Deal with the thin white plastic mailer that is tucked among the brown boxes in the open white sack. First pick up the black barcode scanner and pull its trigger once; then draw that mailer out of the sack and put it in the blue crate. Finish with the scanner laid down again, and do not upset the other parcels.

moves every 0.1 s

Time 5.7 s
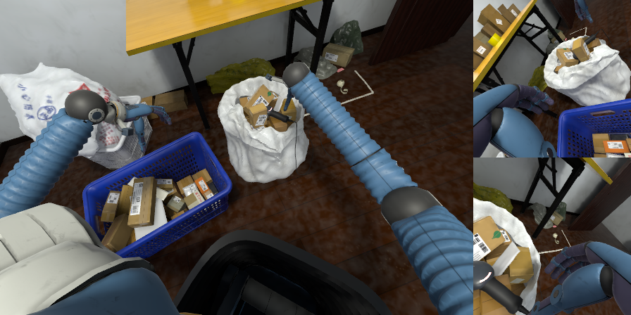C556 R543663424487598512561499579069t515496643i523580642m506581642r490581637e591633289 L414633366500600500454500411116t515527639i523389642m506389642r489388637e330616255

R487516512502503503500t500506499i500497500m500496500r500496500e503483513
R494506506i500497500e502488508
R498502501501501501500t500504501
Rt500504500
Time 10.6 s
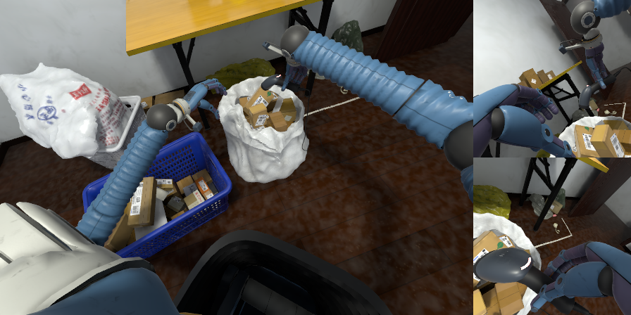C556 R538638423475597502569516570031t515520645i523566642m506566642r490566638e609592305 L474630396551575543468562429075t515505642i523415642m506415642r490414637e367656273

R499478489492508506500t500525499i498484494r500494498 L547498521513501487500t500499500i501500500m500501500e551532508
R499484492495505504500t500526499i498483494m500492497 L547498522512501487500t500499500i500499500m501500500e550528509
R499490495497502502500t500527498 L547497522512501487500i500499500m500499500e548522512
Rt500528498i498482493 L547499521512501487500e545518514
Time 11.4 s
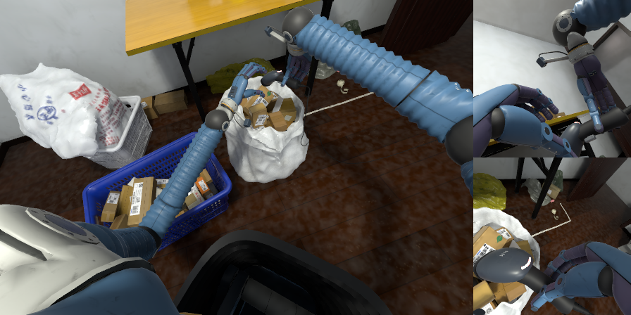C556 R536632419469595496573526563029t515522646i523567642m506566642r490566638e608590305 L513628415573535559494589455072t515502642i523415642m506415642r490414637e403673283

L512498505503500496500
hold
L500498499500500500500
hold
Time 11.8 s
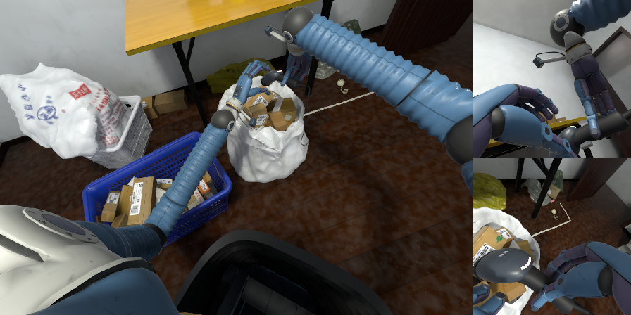C556 R536632419470595496573526563030t515522645i523566642m506566642r490566638e608590305 L516628416574531560497590457072t515502642i523415642m506415642r490414637e406673285

L501498500t500499500i500501500m500501500r500501500
L506498503498500501500t500497501i500502500r500503500
L511498507496499502500t500493502i500504500m500502500
L516500511496498503500t500499500i500501500m500501500
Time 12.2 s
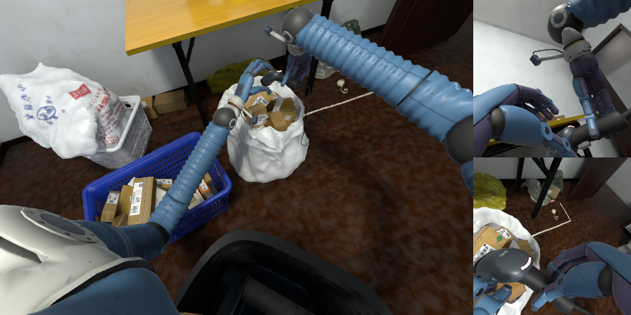C556 R536632419470595496573526563030t515522645i523566642m506566642r490566638e608590305 L519628418573534559496589454067t515499643i523417642m506416642r490416637e410674286

L518502512496498503500t500502499m500501500
L517503512
L515504511t500499500i500502500m500501500r500501500
L512504510t500495501i500505500m500505500r500505500
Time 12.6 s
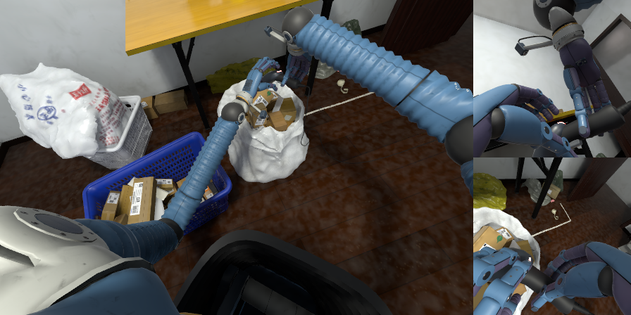C556 R536632419469595496573526563030t515522645i523566642m506566642r490566638e608590305 L526631424571538559495587451067t515499643i523418642m506417642r490417637e420675289

L510503507t500491501i500509500m500508500r500508500
L506501504t499489501i500510500m500510500r500510500
L502499500499500500500t499495500i500505500m500505500r500505500
L500498499t500496500i500504500m500505500r500505500
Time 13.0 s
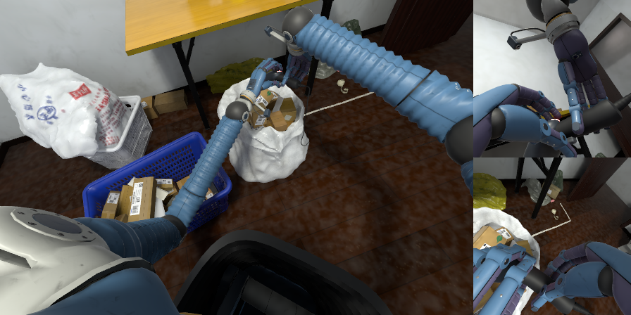C556 R536632418469595496573526563030t515522645i523566642m506566642r490566638e608590305 L528632426571538559495587451047t515489644i523428642m506426642r490426638e422675291

Lt500493501i499503499m500502499r500501500
Lt501480502i499510498m500505498r500503499
Lt502467501i498515496m500508497r500505499
Lt502465499i499515495m500510497
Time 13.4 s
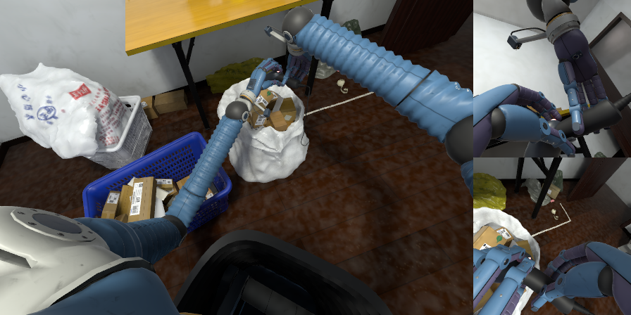C556 R536632419470595496573526563030t515522645i523567642m506566642r490566638e608589305 L528632426571538559495587450037t515483646i523433641m506427642r490427637e422675291

Lt502467498i498517495m500513497r500506499
Lm500514496r500507498
hold
Lt503467498r501507498
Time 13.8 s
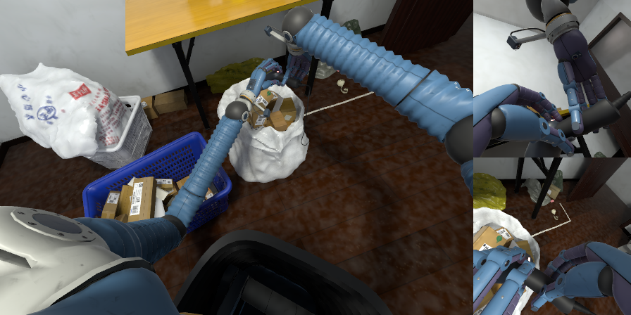C556 R536632419470595496573526563030t515522645i523567642m506566642r490566638e608589305 L528632426571538559494587450034t514481646i523435641m506428642r489428637e422675291

hold
Lt502474499i499511497m500511497r501505499
Lt501490500i499504499m500504499r500502500
Lt500501500i499500500m500499500r499500500
Li500499500r500499500
Li500499500m500499500r500499500
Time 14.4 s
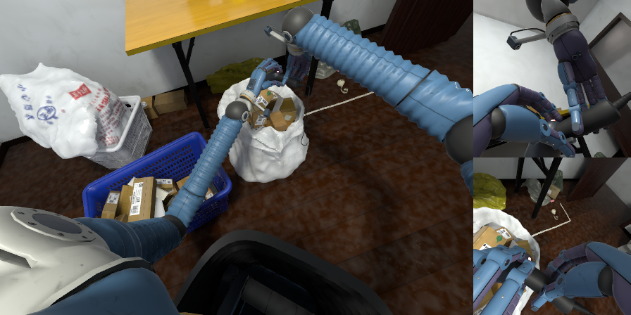C556 R536632419470595496573526563030t515522645i523567642m506566642r490566638e608589305 L528632426571538559494587450041t513487645i523434641m506427642r489427638e422675291

Lt501497501i500499500m500499500r500499500
Lt501498501i499498500m500498500r500497500
Lt501504500i499491500m500494500r500493500
Lt502507498i499488500m500494499
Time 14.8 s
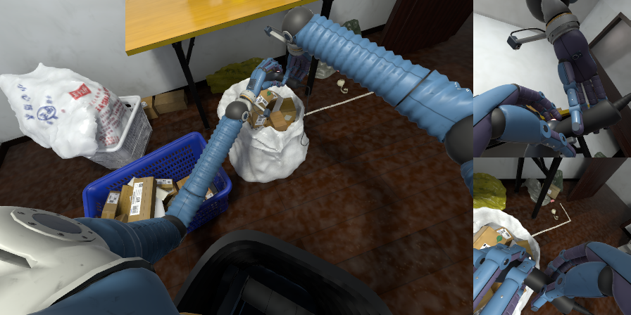C556 R536632419470595496573526563030t515522645i523567642m506566642r490566638e608589305 L528632426571538559495587450046t514488646i523430642m506423643r489423638e422675291

Lt502509498i500489500m500497500r500497500
L500497498t501505499i500496501
L494494493500500501500t500505499i501497501m500497500r501497500
Rt502531497r500494498 L486490487500501503500t499504499i500497500
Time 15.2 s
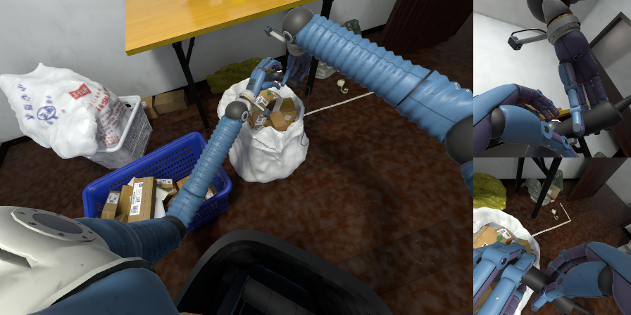C556 R536632418469595496573526563030t515522645i523567642m506566642r490567638e608590305 L527631425571539559494586450062t515497644i523420642m506420642r489420638e422675290

L479486483500502504500r500497500
L475485483500503506500t500499500i500502500m500502500r500502500
L481492493499505510500t500494501i500507500m500506500r500506500
R501498499501500500500 L490500508498507513500t500491501i500510500m500509500r500509500
